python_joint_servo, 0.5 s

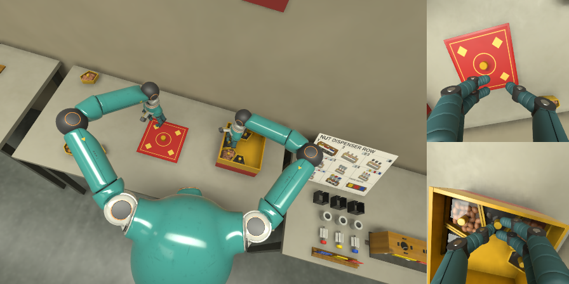R joints 119 63 -98 104 107 -73 51, 481 -152 108, -1 2 -100, 98 19 0, 2, tips 0 -12 145, 12 12 147, -12 3 144. L joints 126 71 -104 100 -68 77 115, 502 229 153, 1 0 -100, 40 92 0, 26, tips 0 22 146, 12 -21 146, -12 -21 147. Torso joints 442. Base. Camera -77 30 1208, 44 -8 -89, 11 -98 14
right.servo_j([2.081, 1.095, -1.708, 1.819, 1.868, -1.276, 0.882])
right.gripper.move(0.002)
right.move_thumb(0.000, -0.012, 0.145)
right.move_index(0.012, 0.012, 0.147)
right.move_middle(-0.012, 0.003, 0.144)
left.servo_j([2.198, 1.242, -1.811, 1.743, -1.192, 1.341, 2.004])
left.gripper.move(0.026)
left.move_thumb(0.000, 0.022, 0.146)
left.move_index(0.012, -0.021, 0.146)
left.move_middle(-0.012, -0.021, 0.147)
torso.move(0.442)
base.move(0.000, 0.000, 0.000)

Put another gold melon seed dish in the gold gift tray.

right.servo_j([2.087, 1.095, -1.714, 1.819, 1.872, -1.274, 0.880])
right.gripper.move(0.010)
right.move_thumb(0.000, -0.016, 0.145)
right.move_index(0.012, 0.016, 0.147)
right.move_middle(-0.012, 0.007, 0.145)
left.move_thumb(0.000, 0.023, 0.146)
left.move_middle(-0.012, -0.021, 0.146)
